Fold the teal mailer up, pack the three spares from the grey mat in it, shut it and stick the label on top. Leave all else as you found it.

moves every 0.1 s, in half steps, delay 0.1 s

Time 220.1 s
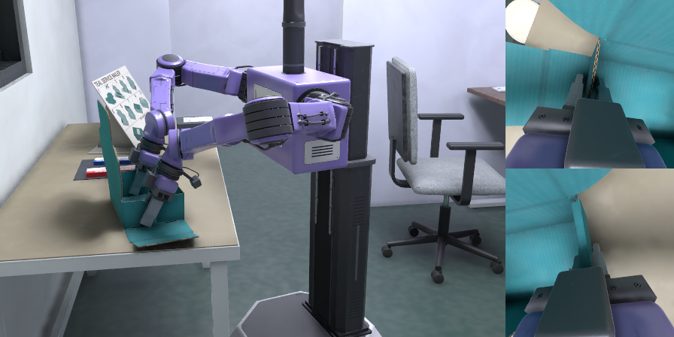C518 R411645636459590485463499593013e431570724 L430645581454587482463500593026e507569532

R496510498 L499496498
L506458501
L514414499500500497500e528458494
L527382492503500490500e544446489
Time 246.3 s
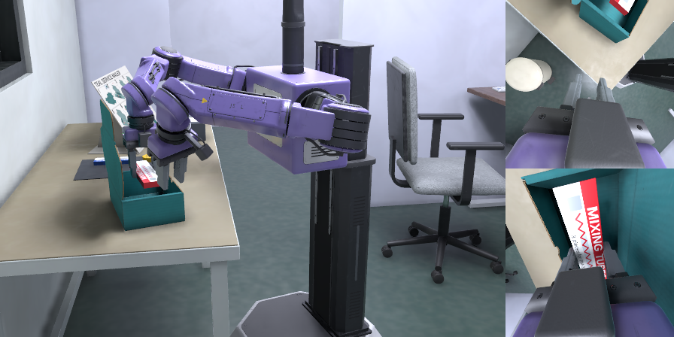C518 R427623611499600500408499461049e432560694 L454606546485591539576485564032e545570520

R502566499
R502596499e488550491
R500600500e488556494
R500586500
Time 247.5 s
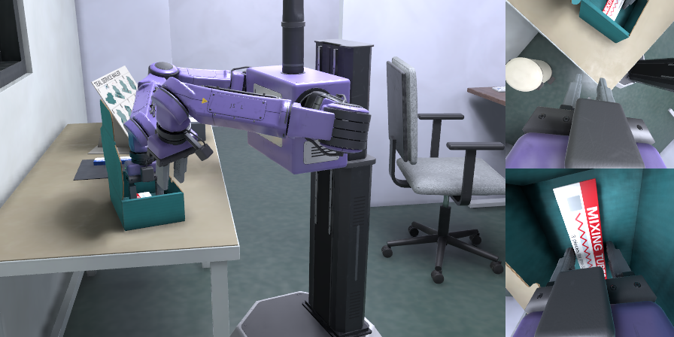C518 R427646610500600500408501461061e429572692 L454606546485591539576485564032e545570520

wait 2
R500452500
R500404503e505456514
R495366514
R490368533
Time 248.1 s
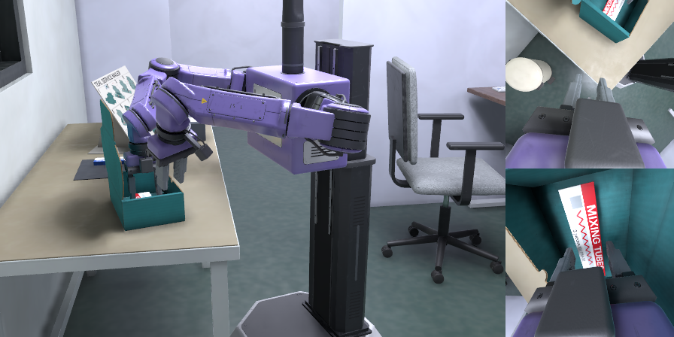C518 R427637610500600500408500462061e430568692 L454606546485591539576485564032e545570520

R472398566500498500500
R459434598500494500500e500474600
R449468626502478499500e497504622
R445486636502462499510e499526628
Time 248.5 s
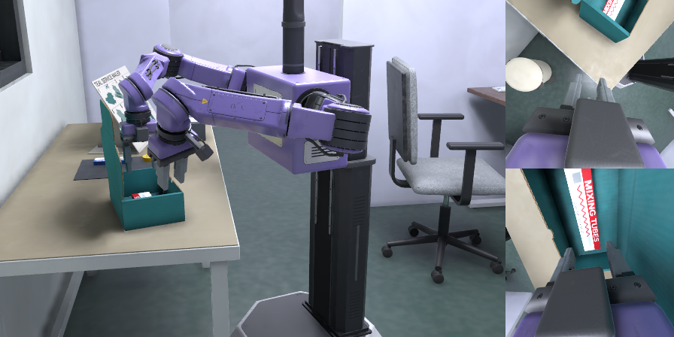C518 R421621624500600499409499458061e431560708 L454606545485591539576485564032e545570520

R443494640502450499500
R443498640502444499500
R444500639502442499500
R443500640502442499500e531538612
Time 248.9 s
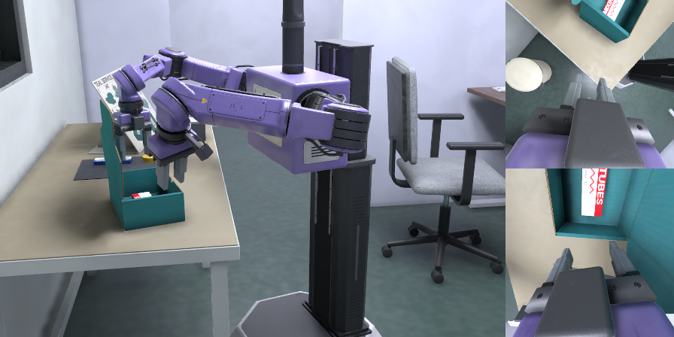C518 R413620644500600499423500436071e432563724 L454606546485591539576485564032e545570520

R443500640502442499500e538542607
R440502640502444499500
R436504638501442502500
R432508636501442502500
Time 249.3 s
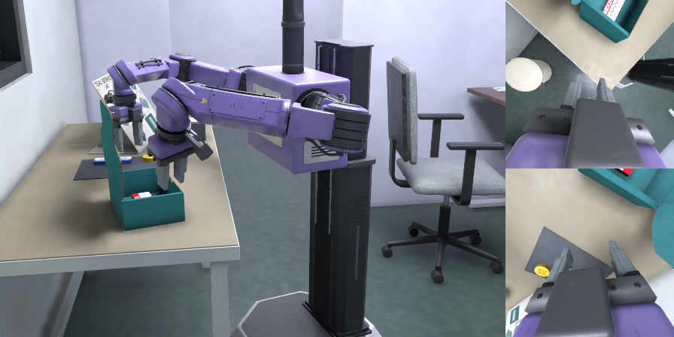C518 R402619670501600499452499412071e440571745 L454606546485591539576485564032e545570520

R431508634501442502500
R431510634502444499500
R430508633502444499500
R430510633501446502500e529522536
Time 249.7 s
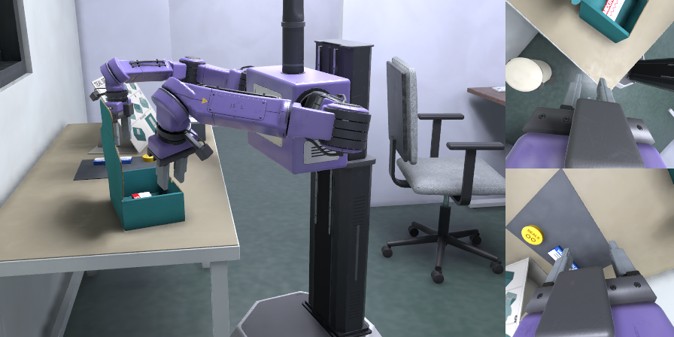C518 R392621690501600499479499402071e445574753 L454606546485591539576485564032e545570520

R428510631501452502500e523522528
R433516628501460502500
R447526600501474502500
R464534569
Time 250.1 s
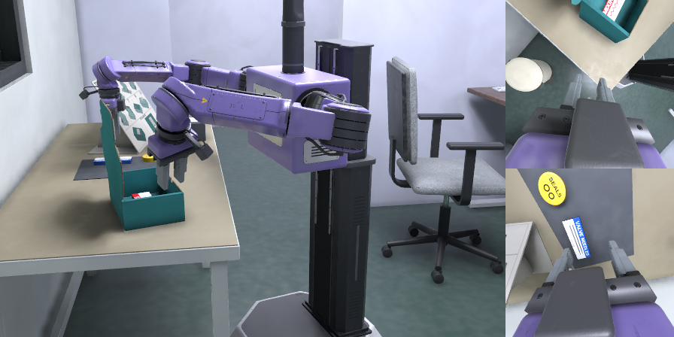C518 R380623714501600499508499400071e450578759 L454606546485591539576485564032e545570520

R481528534
hold
hold
hold
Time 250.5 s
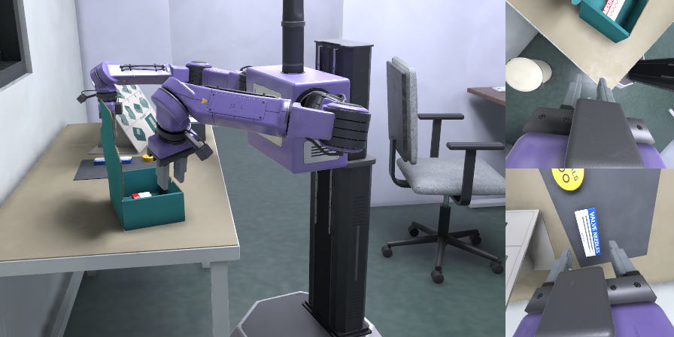C518 R378627718500600500510500400071e451579759 L454606546485591539576485564032e545570520

hold
R499530498
R498562497
R498588497
R496592498500502500500
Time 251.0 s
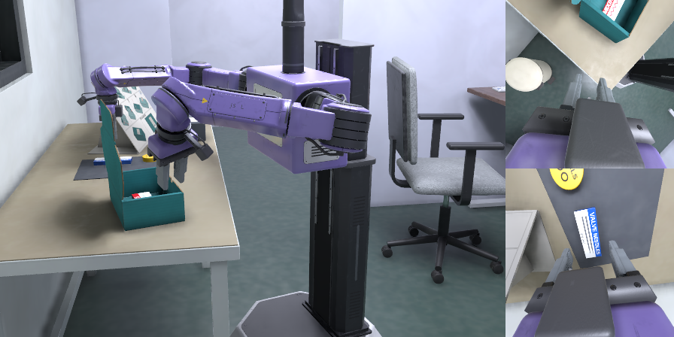C518 R378631718500600500510500400071e451580759 L454606546485591539576485564032e545570520

R497580500
R500560500
R500534500500500500500
R502516499500500500469
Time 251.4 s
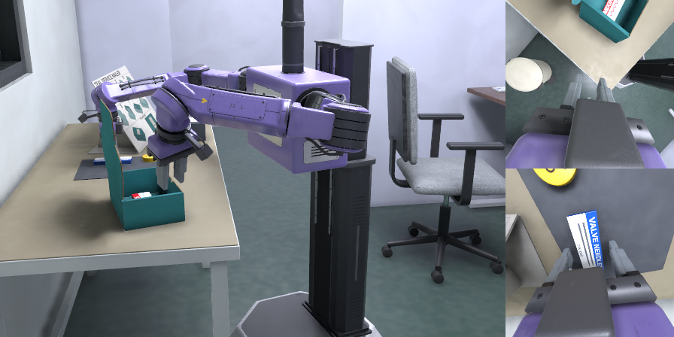C518 R377645718500600500509500400071e450582758 L454606546485591539576485564032e545570520

R500504500
hold
hold
hold
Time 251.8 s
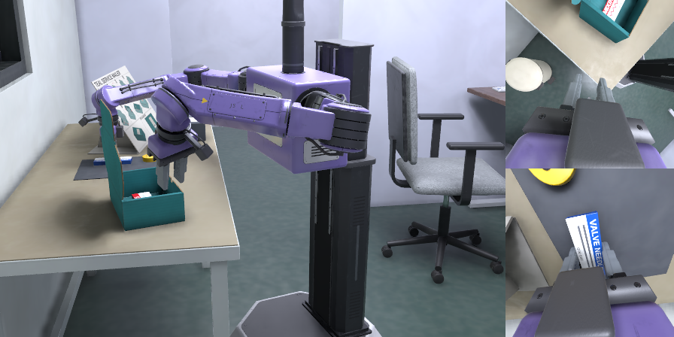C518 R377647718501600500509500400044e450582758 L454606546485591539576485564032e545570520

hold
R500450500
R502402496
R512366479500508500500e501478502
R526370455500516500500
R544404422500532500500
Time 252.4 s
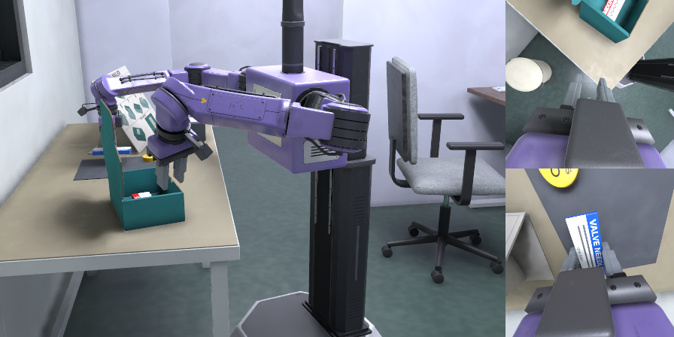C518 R377635717500600500508500400044e450580759 L454606546485591539576485564032e545570520

R558440394502546499500
R569470376500556497500
R575482366500558497500
R576488365500558500500
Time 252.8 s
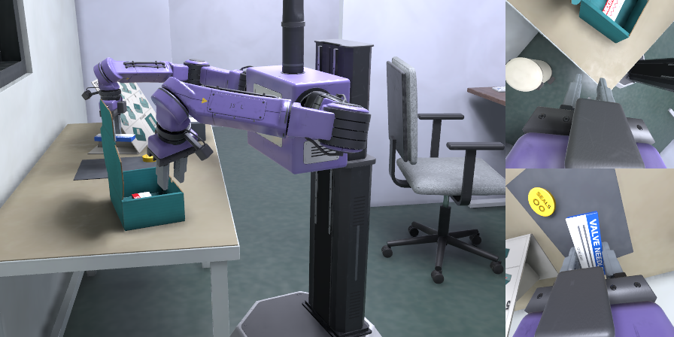C518 R386622702500600500485500401044e448576757 L454606546485591539576485564032e545570520

R576488365500560500500e464478452
R576490365500560500500e461480444
R575492364499560498500
R571496362499558498500
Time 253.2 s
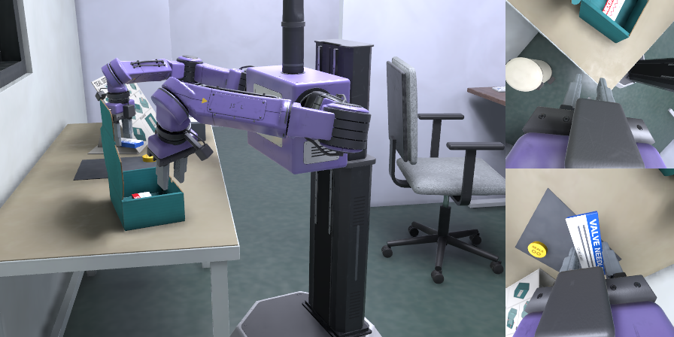C518 R398620679500600501452500412044e442573749 L454606546485591539576485564032e545570520

R568496361499560498500
R564498359500560500500e462462399
R562500359500560500500e467464392
R562500359500558500500e472468383
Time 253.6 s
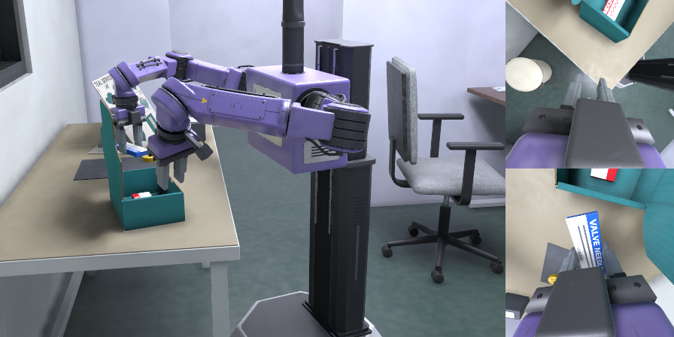C518 R410619653500600501422501437044e433565730 L454606546485591539576485564032e545570520

R559500358498554501500
R560500357498538501500
R560500357e498480367
R560502357e506488365
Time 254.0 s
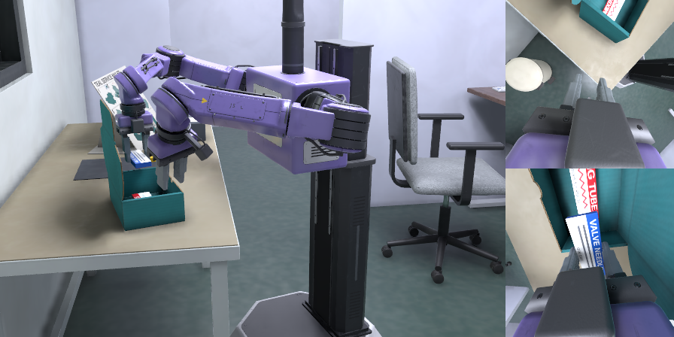C518 R420620629500600501408501461044e431560708 L454606546485591539576485564032e545570520

R557504362e513500370
R545512386
R530520417
R514516452
